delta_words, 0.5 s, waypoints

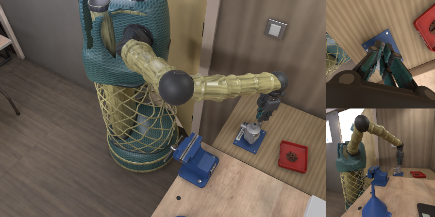R 461 1076 846, 1 100 1, 20 0 -98, 8. Base. Camera 1199, 0 77 64, 100 0 0

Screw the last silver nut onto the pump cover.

R left 3 down 12 near 8 ccw 7 close 8 B500500500
